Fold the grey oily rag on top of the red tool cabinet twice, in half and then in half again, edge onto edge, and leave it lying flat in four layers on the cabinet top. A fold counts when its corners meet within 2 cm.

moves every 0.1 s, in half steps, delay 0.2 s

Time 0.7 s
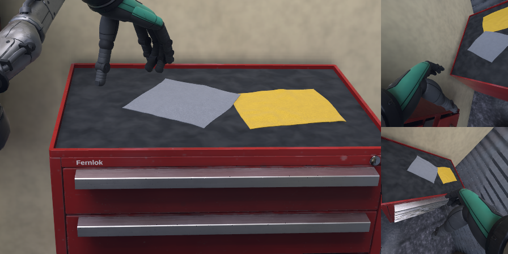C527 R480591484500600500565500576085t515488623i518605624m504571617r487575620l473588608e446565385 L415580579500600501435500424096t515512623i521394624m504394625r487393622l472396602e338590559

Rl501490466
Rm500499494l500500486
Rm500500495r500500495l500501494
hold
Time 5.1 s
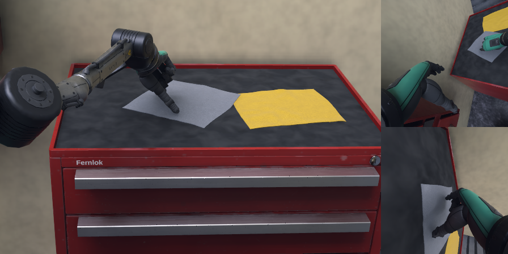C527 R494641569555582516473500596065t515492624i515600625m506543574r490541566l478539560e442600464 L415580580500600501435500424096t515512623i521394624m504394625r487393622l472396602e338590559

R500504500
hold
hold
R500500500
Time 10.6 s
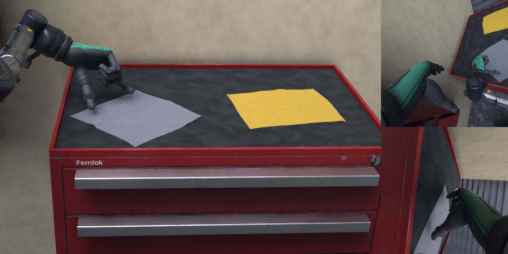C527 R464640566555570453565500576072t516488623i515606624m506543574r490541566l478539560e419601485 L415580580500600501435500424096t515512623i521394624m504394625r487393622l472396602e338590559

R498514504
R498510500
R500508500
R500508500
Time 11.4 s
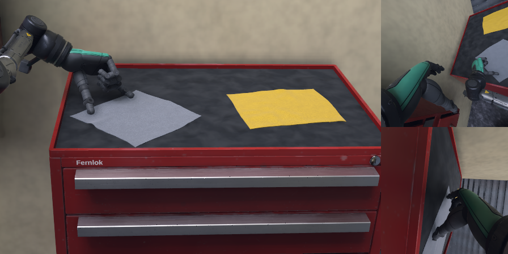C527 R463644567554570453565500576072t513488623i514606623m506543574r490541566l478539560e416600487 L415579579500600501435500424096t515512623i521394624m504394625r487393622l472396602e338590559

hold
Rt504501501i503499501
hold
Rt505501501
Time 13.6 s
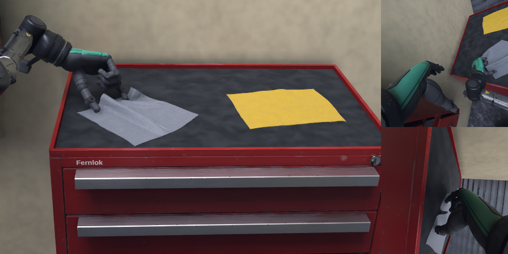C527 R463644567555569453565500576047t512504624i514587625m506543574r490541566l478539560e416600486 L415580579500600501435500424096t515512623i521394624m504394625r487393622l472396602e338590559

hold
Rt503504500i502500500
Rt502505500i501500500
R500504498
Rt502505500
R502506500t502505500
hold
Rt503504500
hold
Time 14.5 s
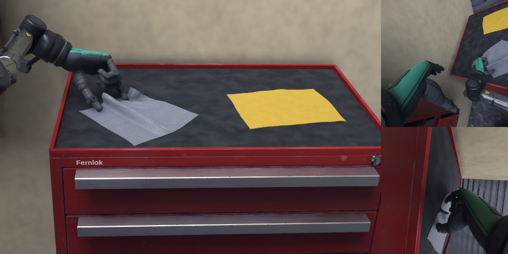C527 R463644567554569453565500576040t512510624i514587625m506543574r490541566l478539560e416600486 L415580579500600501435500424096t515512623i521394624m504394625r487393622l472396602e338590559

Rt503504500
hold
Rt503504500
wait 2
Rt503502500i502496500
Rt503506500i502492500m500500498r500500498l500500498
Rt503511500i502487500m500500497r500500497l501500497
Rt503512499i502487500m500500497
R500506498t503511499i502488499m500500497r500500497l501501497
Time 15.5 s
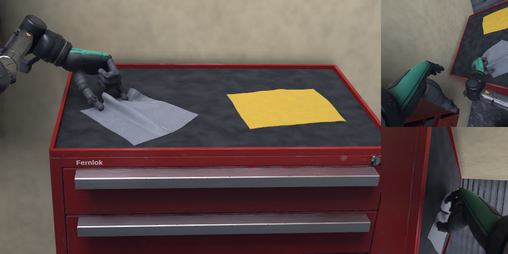C527 R463643567555569453565500576034t513515624i514584625m506543573r490540565l478539559e416600486 L415580579500600501435500424096t515512623i521394624m504394625r487393622l472396602e338590559

Rt503509499i502489499m500500497r500500497
Rt502508499i501489499m500500497l500500498
Rt502507499i501490499m500500497r500500497l500500498
Rt502507499i502491499m500500497l500500498
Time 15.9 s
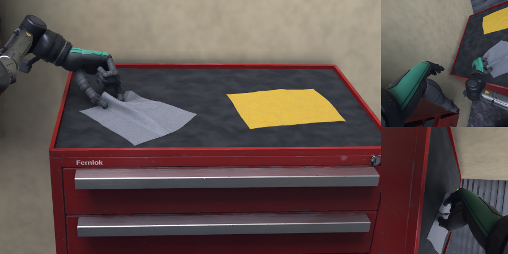C527 R463643567555569453565499576017t514527623i515574625m506543569r490540561l479540555e416600486 L415580579500600501435500424096t515512623i521394624m504394625r487393622l472396602e338590559

Rt502506499i502492499m500500497r500500497l500501498
Rt502505500i502492499m500500497l500501498
R500506498t501504500i501492499m500501498r499501498
Rt501504500i501492499m500501498l500501499
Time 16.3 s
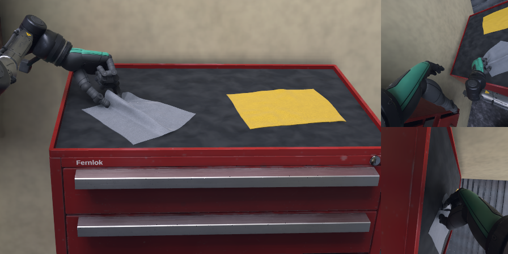C527 R463643567555569453565499576008t515533622i515568624m506543566r491540559l479540553e416600486 L415580579500600501435500424096t515512623i521394624m504394625r487393622l472396602e338590559

Rt501505499i501493499m500501499l500501499
Rt501505499i501493498r500501499
Ri501493498
Rr500502499
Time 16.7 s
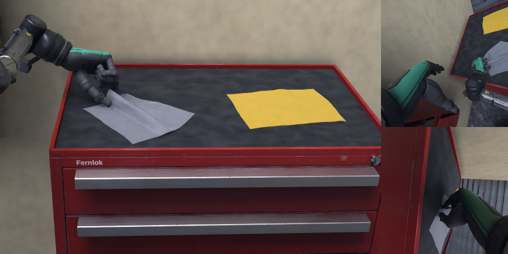C527 R463643567555569453565499576001t515538622i515564624m506544563r490541557l478542551e416600486 L415580579500600501435500424096t515512623i521394624m504394625r487393622l472396602e338590559

Rt501502500i501494499
Ri501494499
hold
Rt500503499i501493498
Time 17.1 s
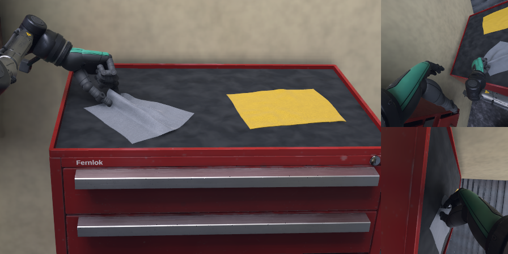C527 R463643567555569453565499576000t515540622i516562624m506545563r490543556l478542551e416600486 L415580579500600501435500424096t515512623i521394624m504394625r487393622l472396602e338590559

hold
R502498500502500502500
R506488494507500512500t501502500e529502484
R511474489517500523500e554506465
R517462483524500530500t501502500i501497500e563510454
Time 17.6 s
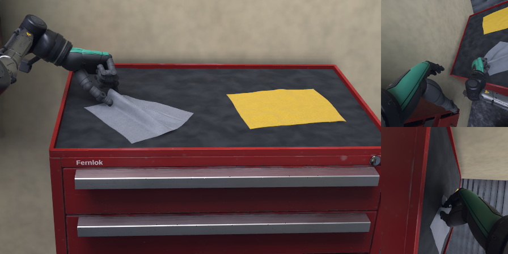C527 R463643567554570454565499576000t515542621i516560623m506544563r490543556l478542551e417600486 L415580579500600501435500424096t515512623i521394624m504394625r487393622l472396602e338590559

R519460481526500532500t500501500i500498500
R521462481526500534500t500502499i500496499
R521464481526500532500t501505499i501494499
R523466481526500532500t501503499i501496499
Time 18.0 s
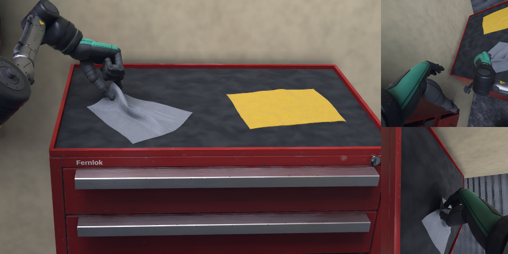C527 R465638565541584465565500576000t515541622i516558624m506544563r490543556l478542551e427602478 L416580579500600501435500424096t515512623i521394624m504394625r487393622l472396602e338590559

R523470479526500532500t500500501i500500501
R525472477524500532500m500500502r500499501l501500501
R525474477524502532500m500500503r500499502l501499502
R527474478526502532500t500502500i500498500r500499503
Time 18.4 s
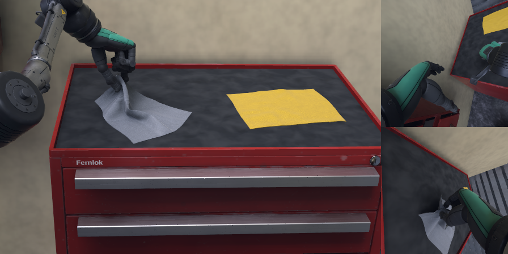C527 R469631562521596482565500576000t515541623i517557624m506544563r490543556l478542551e434605470 L415580580500600501435500424096t515512623i521394624m504394625r487393622l472396602e338590559

R528478476526500532500m500500502l500499502
R530478474526500532500i500497499
R532482472526500532500t500503499
R534484472526500532500i500497499m500500501
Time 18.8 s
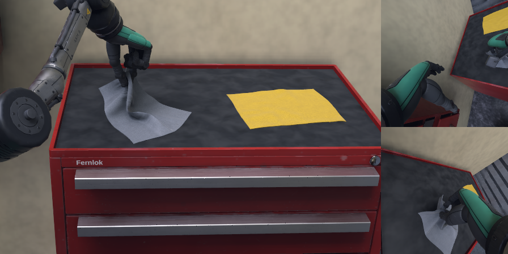C527 R473626558499600500565500576000t515540624i516558625m506544566r490542559l479541553e438608462 L415580579500600501435500424096t515512623i521394624m504394625r487393622l472396602e338590559

R536488470526500532500
R536494470526500532500
R536502470526500530500
R536510470526500530500
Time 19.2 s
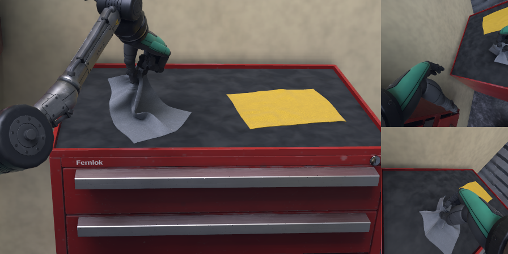C527 R478623554481597516565501576000t515541624i516558625m506544567r490542559l478540554e440610456 L415580579500600501435500424096t515512623i521394624m504394625r487393622l472396602e338590559

R536514470528500528500
R532518470535500524500
R530522470541498520500
R528524472543498517500
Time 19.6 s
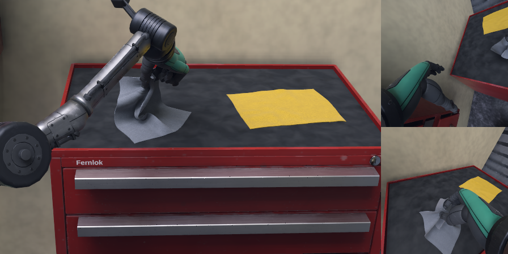C527 R485624548459584535565499576000t515541624i516558625m506544567r490542559l478540554e440613451 L415580579500600501435500424096t515512623i521394624m504394625r487393622l472396602e338590559

R528526474545496515500t501504499i501496499
R524528475543494515500t501505499i501495499m500500499r500500499
R523530479543492517500t501503499i501496499l500500499
R521530483543490517500t501505498i501495498l500501499
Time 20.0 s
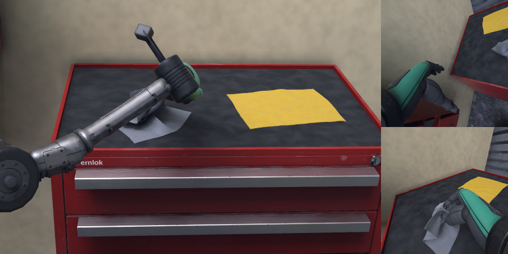C527 R491627543449565557564485575000t515541623i516558625m506544567r490542559l478540554e436619446 L415580579500600501435500424096t515512623i521394624m504394625r487393622l472396602e338590559

R517530485541488515500t501506498i501493498m500500498r500501499
R508520492528492508500t501508498i501492498r500501498l500501499
Rt501509497i501491497m500501498
R500500500502500500500t501508497i501492497m500501498l500500499
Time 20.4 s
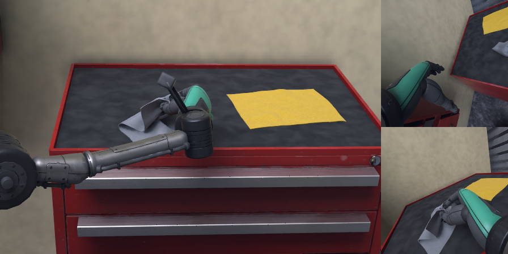C527 R495632539439540569562470572000t515541623i517557625m506544566r490542558l478541553e436617450 L416580579500600501435500424096t515512623i521394624m504394625r487393622l472396602e338590559

Rt500504499i500496499m500500499
Rt500503499i500497499m500499501r500500501l501500501
Rm500499503r500499502l501499502
Rt500503499r500499502
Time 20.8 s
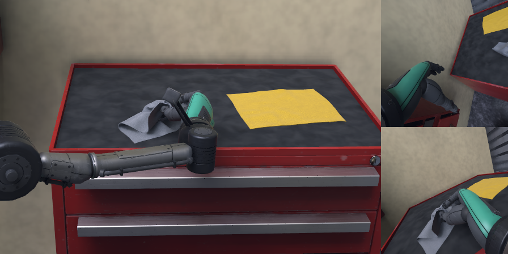C527 R495633539438535570562466571000t515541624i516557625m506545563r490543557l478541552e437615451 L415580579500600501435500424096t515512623i521394624m504394625r487393622l472396602e338590559

Rm500500503r500499502l500499502
hold
hold
hold
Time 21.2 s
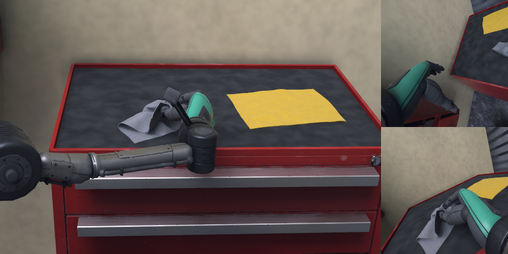C527 R495633539438535570562466571000t515541624i516557625m506544566r490542559l479540553e437616451 L416580579500600501435500424096t515512623i521394624m504394625r487393622l472396602e338590559

R492490508486502493500l501500500
R481478517471506488500
R473470522463508486500
R473472522463508486500t501504499i501495499
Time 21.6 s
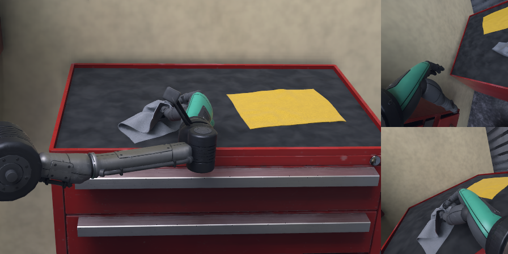C527 R495633539439538569562468572000t515541624i516557625m506544567r490541560l478540554e437616451 L416580579500600501435500424096t515512623i521394624m504394625r487393622l472396602e338590559

R474474525463508486500t501506498i501494498m500500499r500501499l500500499
R476474525463508486500t501507498i501493498m500500498r500501498l500501498
R476474525463506486500m500500497
R474476525463506486500r499501498
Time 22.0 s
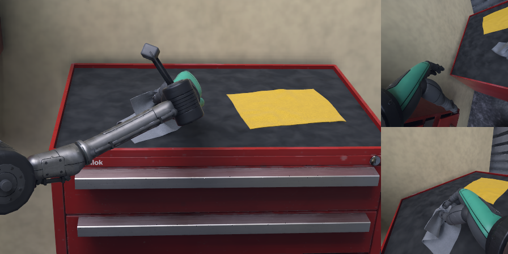C527 R490629544447561559563481575000t515541624i516557625m506544567r490542560l479540554e435620447 L415580579500600501435500424096t515512623i521394624m504394625r487393622l472396602e338590559

R472478524463504486500m500501498l500501499
R477484521469502488500t501506498i501495498l500500499
R498498502496500498500t501505499i501496499m500500501l501500500
R517512483525498512500t500503499i500497499m500499502r500499502l501499501
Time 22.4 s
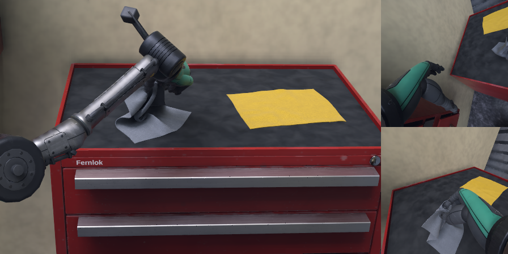C527 R486626548455577545565493576000t515541624i516557625m507544565r490543557l478541552e438616449 L416580579500600501435500424096t515512623i521394624m504394625r487393622l472396602e338590559

R530522470543496519500m500499503l501499502
R532524470549494519500i500497499r500499503l500499502
R530526472549494517500m500500503l500499502
R525528477549492517500r500499502
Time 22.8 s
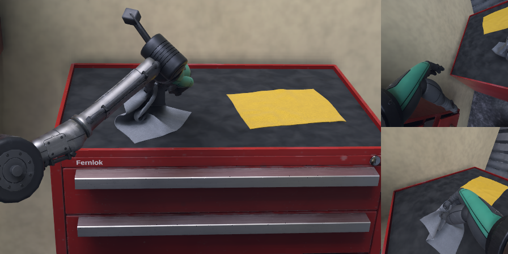C527 R487626547452573549564491576000t515541624i516557625m507544566r490542558l479541553e437617447 L415580580500600501435500424096t515512623i521394624m504394625r487393622l472396602e338590559

R521530481547490517500l501500501
R517530485543488515500
R511518491529492510500
hold
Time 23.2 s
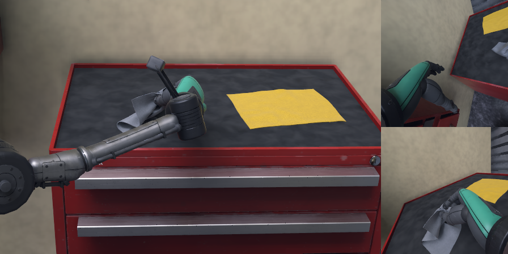C527 R492630542442547567562473573000t515541624i516557625m507544569r490541561l478540555e435619448 L415580579500600501435500424096t515512623i521394624m504394625r487393622l472396602e338590559

hold
Ri501496499
R498500500
hold
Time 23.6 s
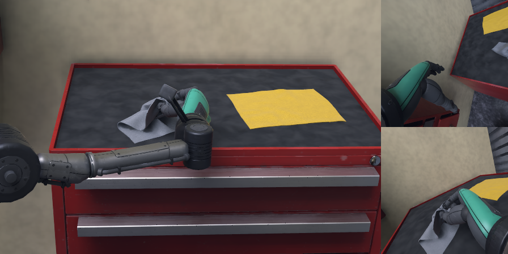C527 R493632541438535570561466571000t515541624i516557625m507544569r490541561l479540555e436617451 L416580579500600501435500424096t515512623i521394624m504394625r487393622l472396602e338590559

hold
Ri500497499
R502502498
R506508494
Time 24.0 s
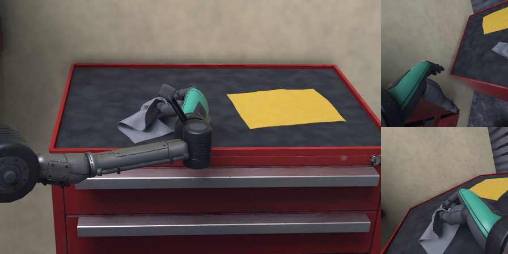C527 R493632541438535570561466571000t515541624i516557625m507544569r490541561l479540555e436617451 L415580579500600501435500424096t515512623i521394624m504394625r487393622l472396602e338590559

R506508492t501500500i500500499m500500501l500500501
Rt500488501i499510501m500500502r500500502l500500502
Rt500475501i499521501l500499504
R500500500t500473500i499523500m500500502r500500502l501499503
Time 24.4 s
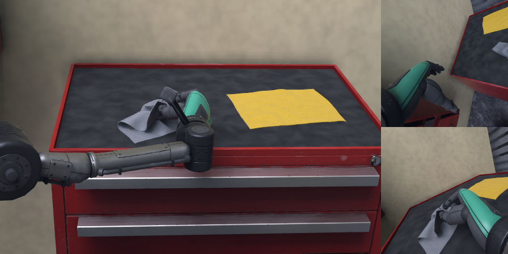C527 R494634541438535570561466571000t515541624i516557625m507544569r490541561l479540555e437616452 L415580579500600501435500424096t515512623i521394624m504394625r487393622l472396602e338590559

Rm500500502r500500502l500500502
Rm500499503r500500502
Rr500500502
Rl501500500
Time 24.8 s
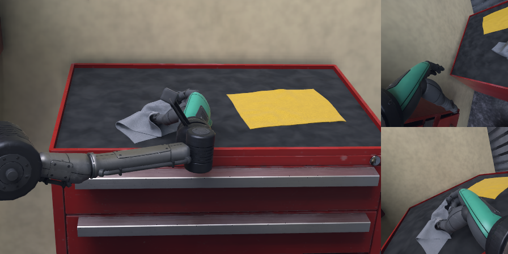C527 R494634540438535570561466571033t515514625i515581625m507544572r490541564l479539559e437616452 L415580579500600501435500424096t515512623i521394624m504394625r487393622l472396602e338590559

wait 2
R506496494492502504500
R517492487479508513500
R525488479467512520500
R527486478462514524500
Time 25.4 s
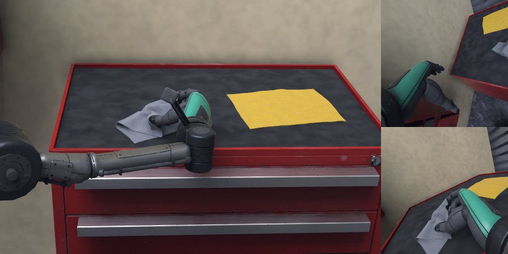C527 R494634540438536570562467572037t515511624i515582625m507543574r490541566l479539559e437616451 L415580579500600501435500424096t515512623i521394624m504394625r487393622l472396602e338590559

R525482477461512514500
R519480479462508500500
R513476481463504484500
R509472483466502472500
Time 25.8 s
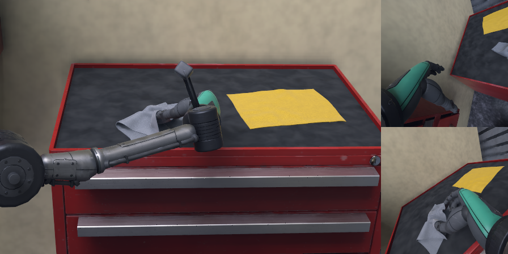C527 R499632536438544565570494571037t515511624i515582625m507543574r490541566l479539559e440615446 L416580579500600501435500424096t515512623i521394624m504394625r487393622l472396602e338590559

R505470484466500466500
R501472486466498464500
R497476490466498464500
R494480494466496464500
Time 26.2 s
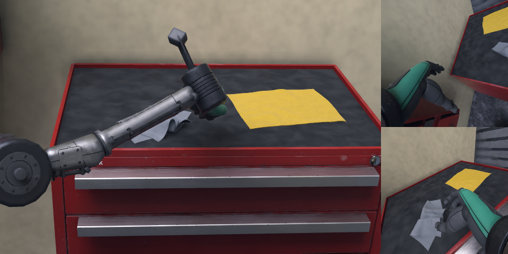C527 R502627532449568553572500570037t515511624i515582625m507543574r490541566l479539559e443613441 L416580579500600501435500424096t515512623i521394624m504394625r487393622l472396602e338590559

R490482495466492464500
R488484495468492464500
R486486495468492466500
R486486495468492466500
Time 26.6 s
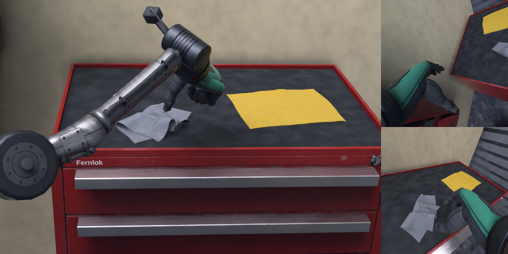C527 R502624529467589532570499572037t515511624i515582625m507543574r490541566l479539559e446610438 L415580579500600501435500424096t515512623i521394624m504394625r487393622l472396602e338590559

R488490495474494472500
R492494498485496485500
hold
R500500500500500500500
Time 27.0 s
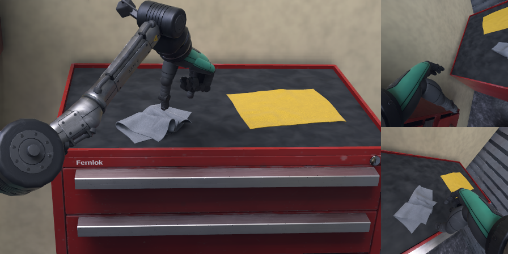C527 R500622528488599511566500575037t515511624i515582625m507543574r490541566l479539559e448607438 L415580579500600501435500424096t515512623i521394624m504394625r487393622l472396602e338590559

hold
R500500500
R500500502t500503500i500497500
R497506516498500498500t500509500i500491500
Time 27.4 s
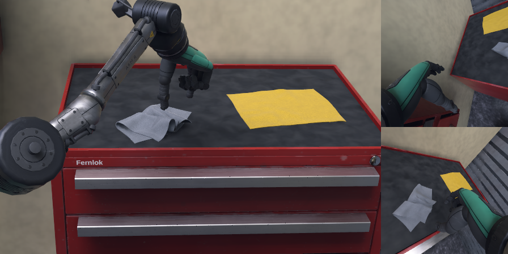C527 R500622527490599509566500576037t515511624i515582625m507543574r490541566l479539559e448607438 L416580579500600501435500424096t515512623i521394624m504394625r487393622l472396602e338590559

R494512530496500494500t500512500i500488500
R492518540494500494500t500511500i500488500
R491518542494500494500t500510500i501489500
R491518542494500494500t500509500i500496500
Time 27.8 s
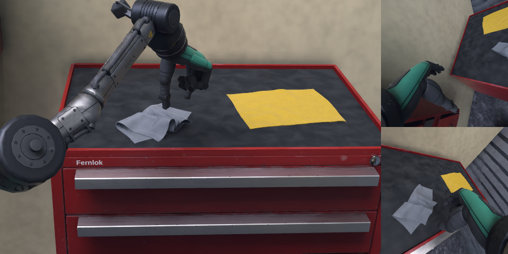C527 R500624530491599508566500576025t515519624i515574625m507543574r490541566l479539559e448606441 L415580579500600501435500424096t515512623i521394624m504394625r487393622l472396602e338590559

R494516540494502492500t500503500i500496500
R494518538494502492500i500499500
R494518538496500492500t500503499i500494499r500500499l500500499
R492526534496500494500t500502500i500498500r500499500l500499500
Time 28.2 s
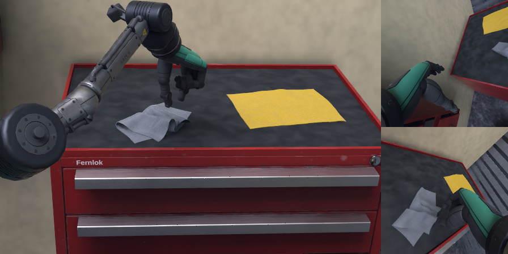C527 R498627538495600503566500575010t515529625i515566625m507543574r490541566l479539559e446606448 L415580579500600501435500424096t515512623i521394624m504394625r487393622l472396602e338590559

R494530526496500496500t500503499i500498499l500499500
R497538516t501507499i501495499m500500498r500500499l500500499
R500540506t500501500i500499500m499500500r500500501l500501500
R500540500t500503499i500497499m500500499r500500499l500501499
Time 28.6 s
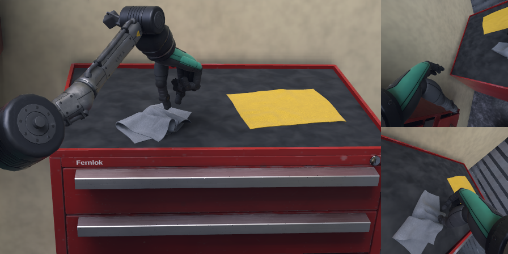C527 R497632545500600500566500575007t515531624i515562625m507543574r490540566l479538559e444605453 L415580579500600501435500424096t515512623i521394624m504394625r487393622l472396602e338590559

R500532500t499496501i499504501m500501502r500500501l501500501
R498520500
hold
Rt500499500
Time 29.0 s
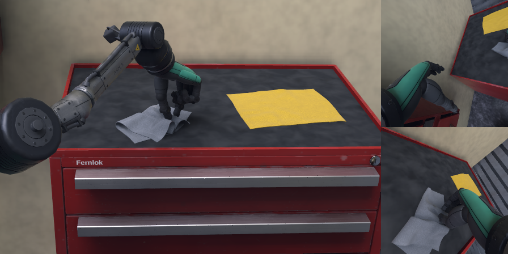C527 R498640546500600500566500575003t515534623i516559624m507543573r490540565l478539559e443607454 L416580579500600501435500424096t515512623i521394624m504394625r487393622l472396602e338590559

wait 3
Rt500502500i500498500
Rt500504500i501495500
Rt500504500
Rt500504500i501495500
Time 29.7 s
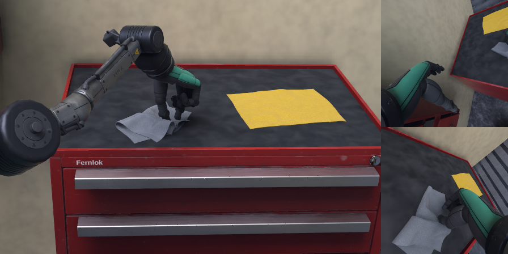C527 R497641545500600500566500575007t515531624i515563625m506544575r490540566l479539560e443608453 L415580579500600501435500424096t515512623i521394624m504394625r487393622l472396602e338590559

R500500500t500502500i500498500
Rt500504499i500496499m500500499r500500499l500500499
Rt501508497i501492497m500500497r500500497l500500497
hold
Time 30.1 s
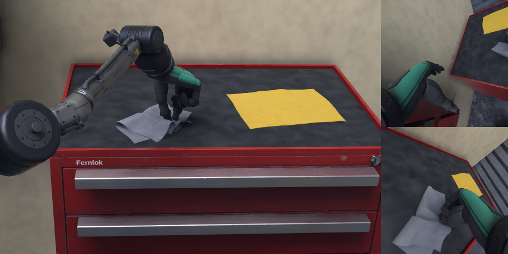C527 R497641545500600500566500575000t515536624i516557625m506544575r490540566l479539560e443608453 L415580579500600501435500424096t515512623i521394624m504394625r487393622l472396602e338590559

Rm500500497r500500497l501500497
Rt500503499m500500497r500500497l501501497
Rm500500497r500500497
Rm500500497r500500497l500500498
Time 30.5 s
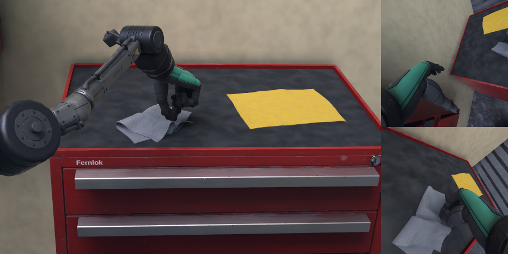C527 R497641545500600500566500575000t516541622i517552624m507544571r490540563l479539557e443608453 L415580579500600501435500424096t515512623i521394624m504394625r487393622l472396602e338590559

Rm500500497r500501497l500500498
Rm500500497l500500498
R500488500t500501500i500499500m500500499r500500499
R500472500t500492501i499508501m500500502r500500502l500500502
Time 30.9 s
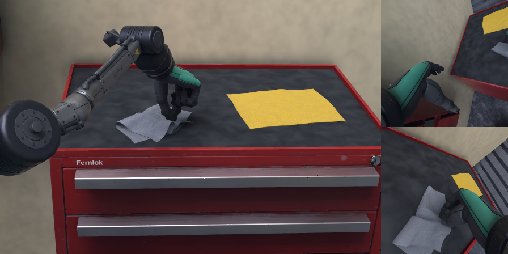C527 R497641545500600500566500575000t516540622i517552624m507544568r490540559l479540553e443608453 L415580579500600501435500424096t515512623i521394624m504394625r487393622l472396602e338590559

R498460494t500483502i499518502m500499504r500500504l500499503
R497462482t500480501i499520501m500500503r500500504l500499506
R496474468m500500502
R495488458i499506500m500500502r500500502l500501503
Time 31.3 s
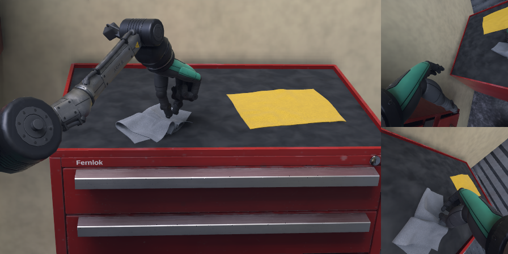C527 R497637545500600500566500575004t515533624i516560625m507544569r490540560l479539554e443606453 L416580580500600501435500424096t515512623i521394624m504394625r487393622l472396602e338590559

R494506460m500500504r500500502l500500502
R496524472r500500502e502512466
R497534486r500500502
R498536496
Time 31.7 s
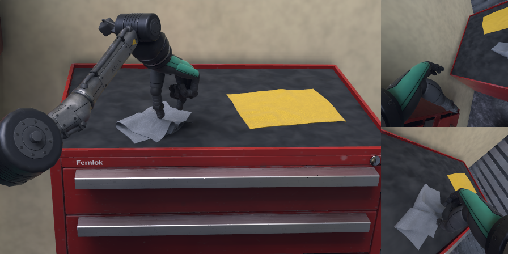C527 R496634538500600500566500575025t515519624i515574625m507544572r490540564l478539559e445609447 L415580579500600501435500424096t515512623i521394624m504394625r487393622l472396602e338590559

R498528500
R500514500
hold
R500500500
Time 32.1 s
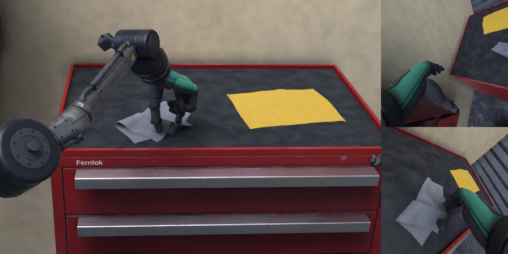C527 R496641536500600500566500575025t515519624i515574625m507544574r490540566l478539560e444611444 L416580579500600501435500424096t515512623i521394624m504394625r487393622l472396602e338590559

hold
Rt500502501i500497500
Rt500504501i500495500
Rt500505500i500495500
Rt500505500i500494500
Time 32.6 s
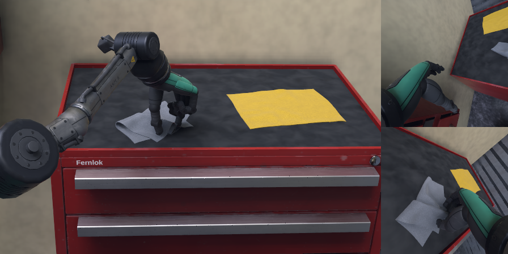C527 R496641536500600500566500575025t515519624i515574625m507544574r490540566l478539560e444611444 L415580579500600501435500424096t515512623i521394624m504394625r487393622l472396602e338590559

Rt500505500i500494500
Ri500494500
Rt500505500i501494500
Rt500505500i501494500
